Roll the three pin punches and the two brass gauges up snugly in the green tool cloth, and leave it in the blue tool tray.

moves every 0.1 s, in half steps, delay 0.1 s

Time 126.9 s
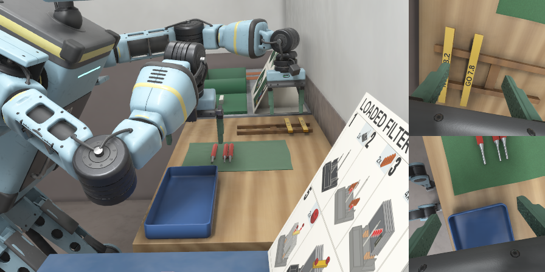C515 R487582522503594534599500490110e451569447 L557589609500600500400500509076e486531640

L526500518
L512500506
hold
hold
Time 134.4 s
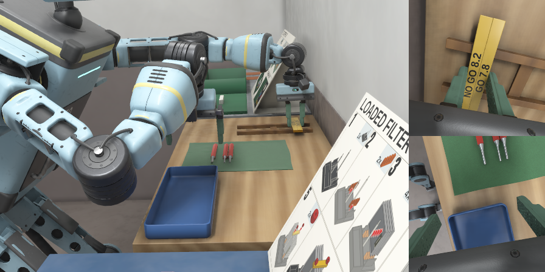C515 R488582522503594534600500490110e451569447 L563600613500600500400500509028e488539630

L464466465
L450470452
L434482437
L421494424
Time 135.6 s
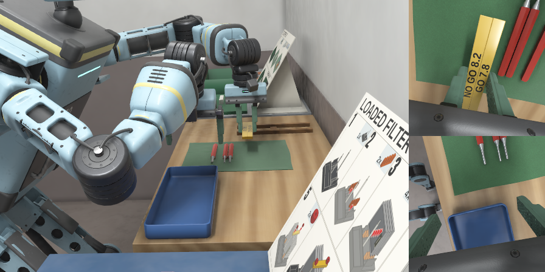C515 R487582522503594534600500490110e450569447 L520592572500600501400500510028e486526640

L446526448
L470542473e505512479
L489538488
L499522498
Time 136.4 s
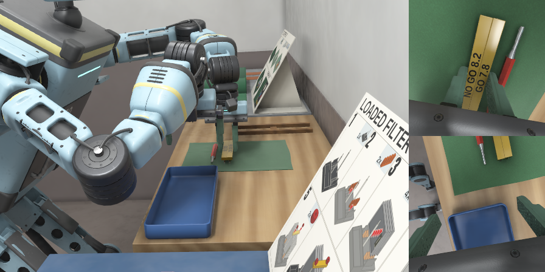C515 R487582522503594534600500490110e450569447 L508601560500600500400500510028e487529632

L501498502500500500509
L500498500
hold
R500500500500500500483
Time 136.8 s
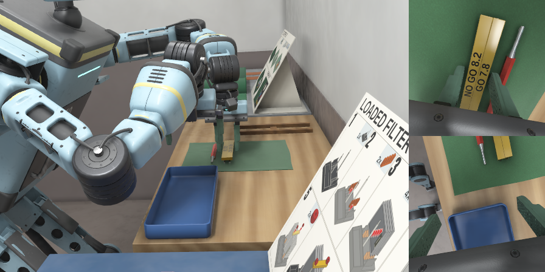C515 R487582522503594534600500490110e450569447 L508601560500600500400500510037e487529632

R497508510494500499500e509490506 L500488500
R492518523484500499460e522478513 L498474501
R484534546472500499460e545460534 L487460517499500498500
R476548568459500498460e566444563 L471454539499500498497
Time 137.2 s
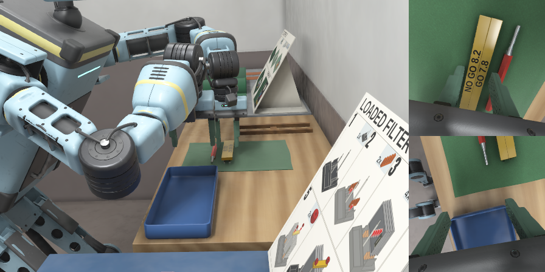C515 R486585526504596526599499490072e453567448 L507597560500600501400500510037e487527632

R476546562460502497467e564444572 L452468563499500496500
R484532542470502497500e544456560 L437494579499500496500
R491518522484500499500e523474535 L432508583499500496500
R498506507494500499500 L437510579499500496500
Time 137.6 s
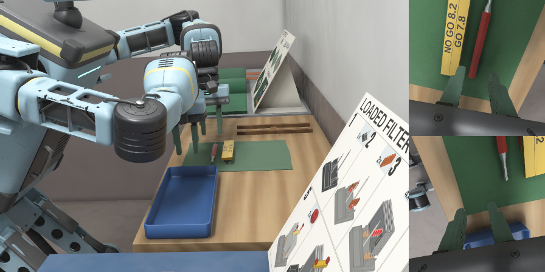C515 R482593537506600500599494490032e465556462 L496592575504600499401504510034e483523647

L449508562500500497500
L467506542
L484504522
R500500500
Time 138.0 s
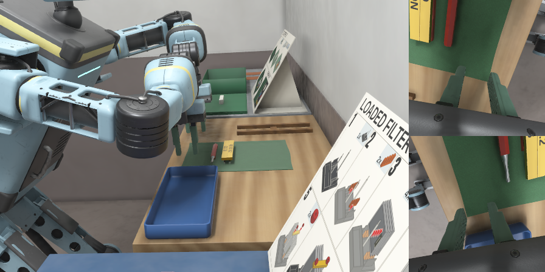C515 R482594538506600499599493490032e466555463 L486593587506600499401506510034e477523662

hold
hold
R496516501e499494496 L496516501
R491534502e498492491 L491532504
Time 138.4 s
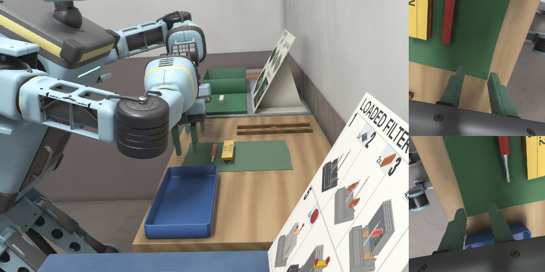C515 R482594538506600499599494490032e466555463 L486594587506600499401506510034e476523663

R490542500e497502492 L491540504
R490540500 L492540503500502500500
R494532499 L496534501
R500524500 L498524501
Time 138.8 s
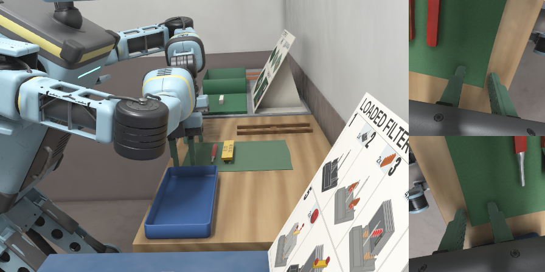C515 R480603538506600499599494490032e465555462 L484602588506600499401506511034e477528663

R500516500 L500512500
hold
hold
R504512499500500500493 L506508501499500498491
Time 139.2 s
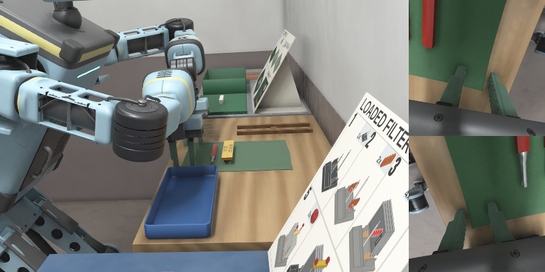C515 R480603538506600499599494490032e465556462 L484603588506600499401506511033e477529663

R512508499500500500483 L512506499499500498481
R519506499500502497500 L522506499
R516506498500502497493 L520506497500500497492
R513506498500500497493 L519506499500498497492
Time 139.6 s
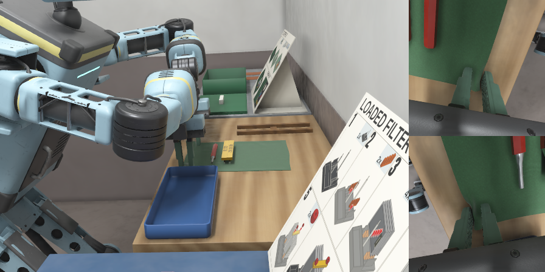C515 R481603538506600499599494490008e465556462 L485604588505600499401505511008e477529663

R509506498500500500495 L510506500499500498495
hold
L503506500500500500500
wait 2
R509494498501500504500 L510492497501500504500e502486493
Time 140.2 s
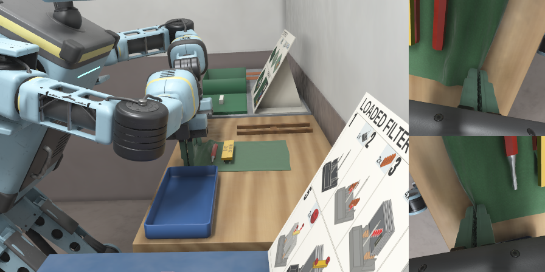C515 R483603538506600499599494489003e465556462 L487604587506600499401506510003e477529662

R519478499500500507500 L519476496500500507500
R536456498500500507500 L535456494500500507500
R548444497500500507500 L547444493500500507500
R561450495500500507500 L560450493500500507500
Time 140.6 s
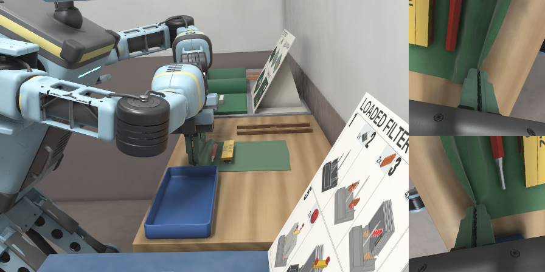C515 R487598537502600500599498489003e466553463 L491599587502600500401502510003e478526661

R571468492502500509500 L571468492502500509500
R577494493502500513500 L576492491502500513500
R576514491503500518500 L574514493503500518500
R560530493503500518500 L561530495501500519500
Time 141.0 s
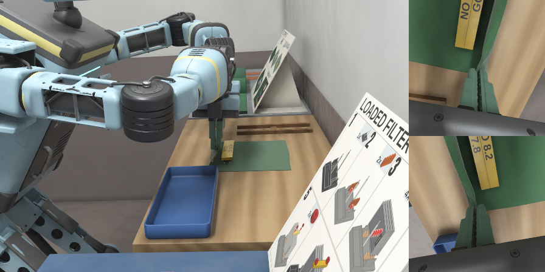C515 R502591536493600501599507489003e469549468 L506591585494600501401494510003e480525655

R544538495501500514500 L545536497502500516500
R528538497500500510500 L529536499501500512500
R516532498500500507500 L516530498500500507500
R509518498501500504500 L509518498e505504486
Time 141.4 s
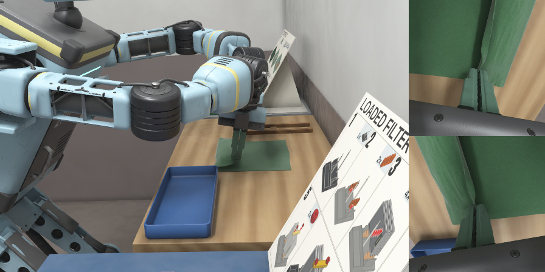C515 R512598535481598502598519490002e471551476 L516598584481598502402481510003e484531646

Re501494502
L500500500
hold
L498502501501500502500
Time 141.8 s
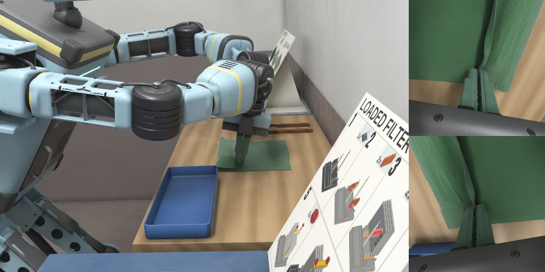C515 R513600535480598502597521490002e472551477 L517601584480598502403480510003e485531645

L500500500
R499502498500500500520 L500500500500500500520
hold
R500500500
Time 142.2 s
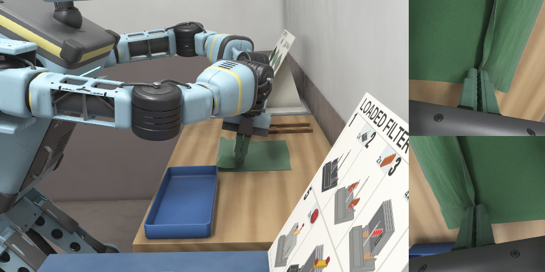C515 R513600535479598502597521490006e472551477 L517601584480598502403479510009e485532645

hold
R507494500 L507494500
R519486499500500497500 L520486497500500497500
R542478496500500493506 L541478495500500493506
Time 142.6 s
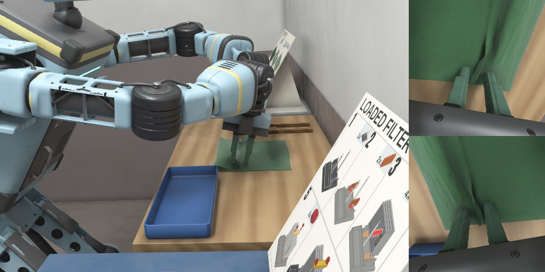C515 R514600535479598502597521490022e472551478 L518600584480598502403480510023e485531644

R568474492499500488500 L567472493499500488500
R586474489498500487503 L587474493498500487504
R593480488498500487500 L592480494498500487500
R584486490498500487500 L582486494499500488500
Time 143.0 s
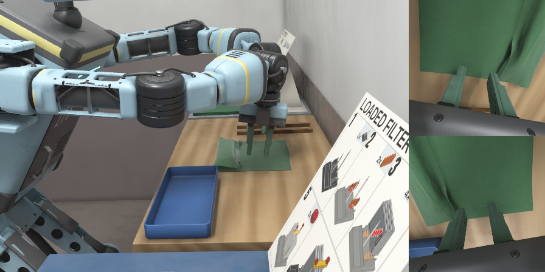C515 R527595533486599502598514490031e474546485 L532595582487599501401487510032e487530638

R563490491499500488500 L561490495500500490500
R538494494 L538494497
R518496497499500496500 L517498500
L504500499500500497500
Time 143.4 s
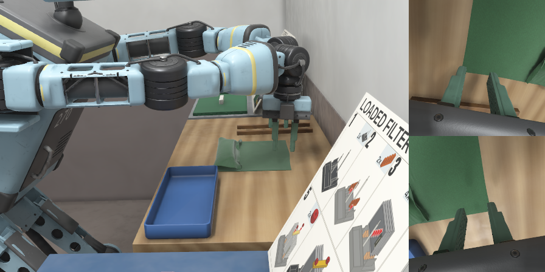C515 R541592531493600501599507489031e475541499 L545592581493600501401493510032e488531628

hold
L500500500
R500508500 L501508502
R500524500 L503524500
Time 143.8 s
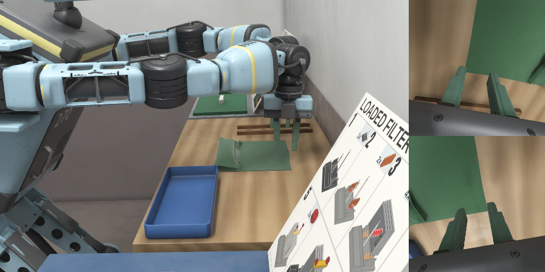C515 R542592531494600501599506490031e475541499 L546592581494600501401494510032e488531627

R500536500 L504536499
R500542500 L504542499
R500540500 L504540499
R500530500 L502532499
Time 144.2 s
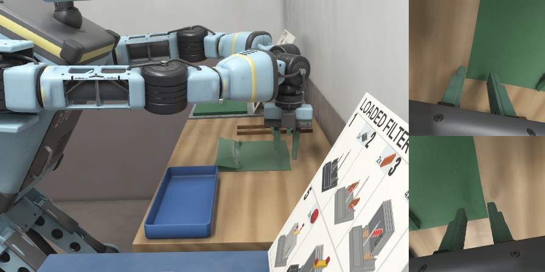C515 R542599531494600501599506490031e475544499 L547599581494600501401494510032e488535626

R498520501 L500520500
L500508500
hold
R500508500
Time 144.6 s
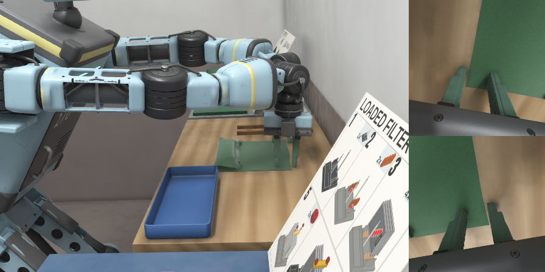C515 R542603531495600501599506489031e474546499 L547604581494600501401494510032e488537625

hold
R498508501501500502503
R498508501501500502503
hold
hold
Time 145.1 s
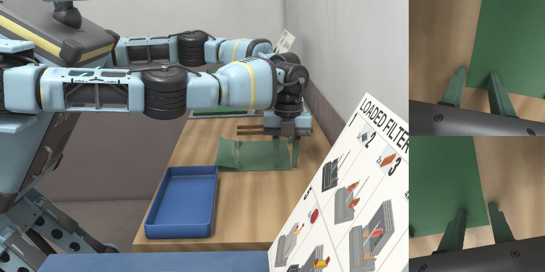C515 R541603531494600501599506489033e474547499 L547604581494600501401494510031e488537625

hold
L503504500
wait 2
R497508502501500502491 L498506501500500500493
R491508502501500502482 L492508503500500500483
R487506502 L487508502
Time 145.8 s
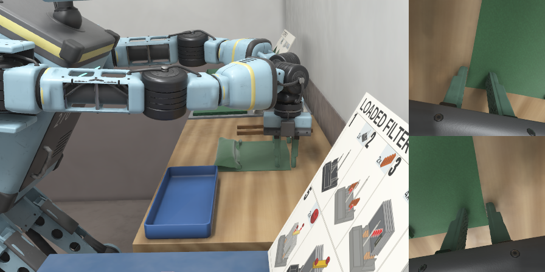C515 R542603531495600501599505489020e474547499 L547604581495600501401495510021e488537626

R484506502500500503492e499500481 L487508502501500502493
R487506502500500503492 L490508503501500502493
R493506500501500502500 L494508502
R496506501501500502495 L496508501498500501495
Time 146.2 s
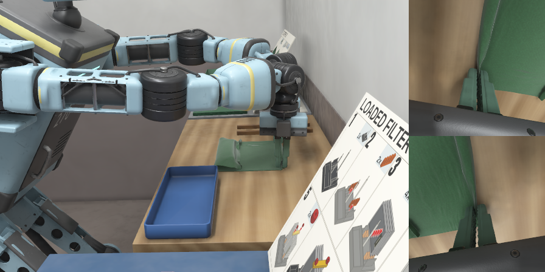C515 R539603532495600500599505489005e474547495 L544604582494600501401494510004e488537628

hold
hold
hold
R498492501500500497500 L496494501500500497500
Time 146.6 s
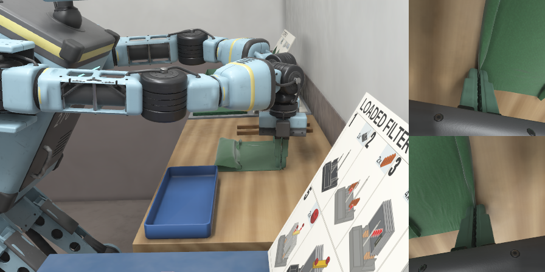C515 R539603532494600501599506489002e474547494 L544604582494600500401494511002e488537629

R497474502501500494500 L487476500501500494500
R476452505500500493500 L468454501500500493500
R449440508498500494500 L447442502500500493500e486448558
R427440509 L429440505499500496500
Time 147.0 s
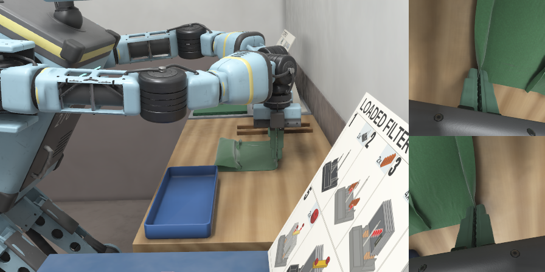C515 R535596533499600500599501489002e474545488 L539597582499600500401499511002e487532635

R413444510500500500500 L414444509
R404460511499500496500e484488435 L406462510499500496500
R400478512500500490500 L401480511498500491500
R397498512499500486500 L398500511498500487500
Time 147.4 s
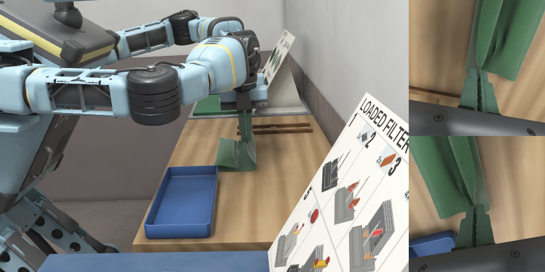C515 R516586535504600500599496489002e471543473 L520587584504600500401504511002e482523649

R400514509497500482500 L401514511499498481500e474486552
R412528508497500482500 L410528509499500481500
R427534509498500484500 L428534506498500484500
R439542508498500484500 L442542506498500484500
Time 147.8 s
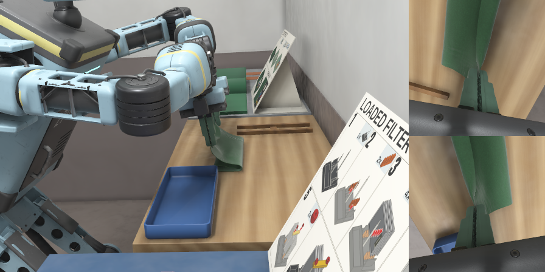C515 R495589537518598498598482490002e468545463 L499591586518598498402518511002e477520660

R449548505498500484500 L449546505498500484500
R461544504498500487500 L458544504498500487500
R471534504497500490500 L470536503499500488500
R482522503500500493500 L482522503500500493500e504508495
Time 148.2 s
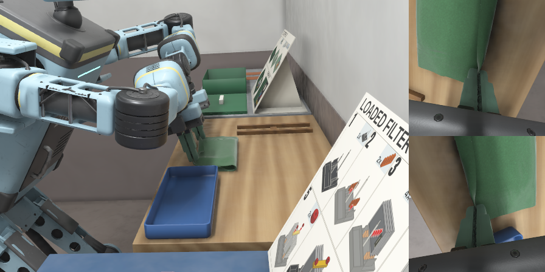C515 R485598538529596497595471490002e466551462 L489600587529596497405529510002e477525663

R493508500
hold
hold
hold
hold
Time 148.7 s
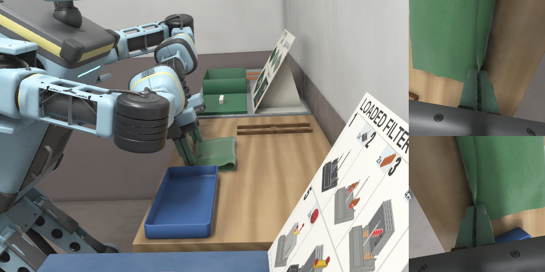C515 R484600538531595497595469490002e466553462 L488602587531595497405531510002e477526662

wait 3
R500500500500500500520 L499500498500500500520
hold
L498500501
hold
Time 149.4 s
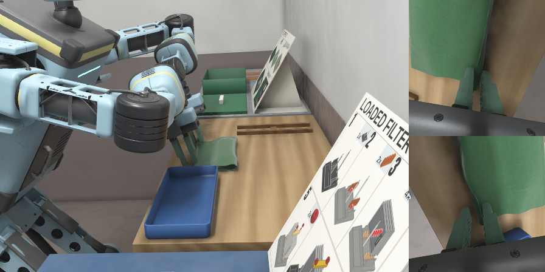C515 R484600538531595497595469490022e466553462 L488602587531595497405531510018e477526662

R496498501500500500505 L498496501500500500505
R488488501500500503500 L488486501
R494474502500500507525 L492470499500500507525
R526456501504500522500 L525452494502500523500
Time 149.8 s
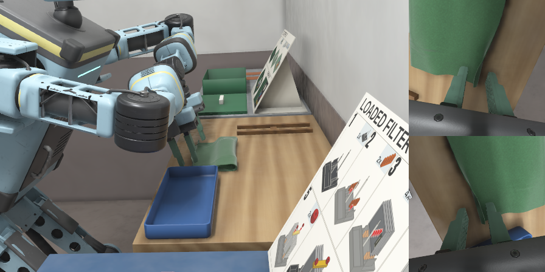C515 R482599538530595497595470490027e466552462 L486600587531595497405531510027e477525662

R562448496508500534533 L562448489502500536533
R590466493510498537500 L590468483499500538500
R594490490508498531516 L593490484498500531516
R571500492505500521500 L570500488498502521500e518506467
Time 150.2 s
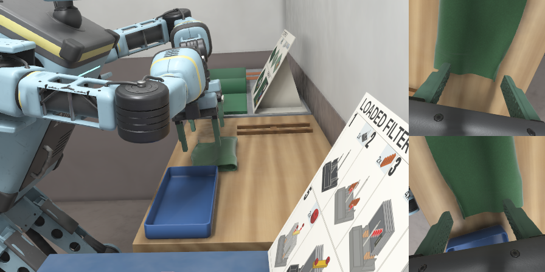C515 R494590537509600501599492490074e467548463 L498591585508600497401509510074e477522660

R542500496503500510500 L542500493500502513500e513502473
R518500497 L519498499
R504502499
Re499492498
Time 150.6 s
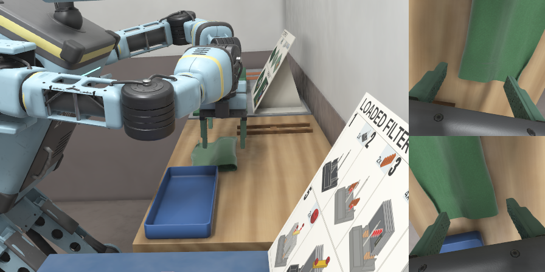C515 R505590536497600504599503490082e469548467 L509591583496600497401497511082e480523655

L500502500
hold
hold
R501518502 L499518498
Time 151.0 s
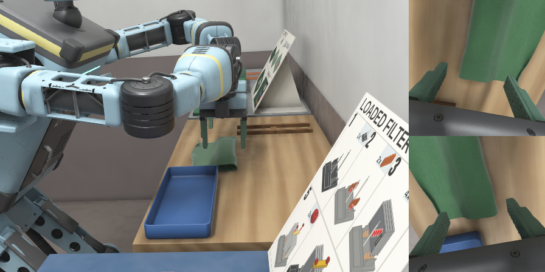C515 R505590536498600504599502490082e469547467 L509591583497600497401497511082e480523655

R501536502 L500536497
R500550503 L500550497
R501552502 L502552499
R500542500 L500542500
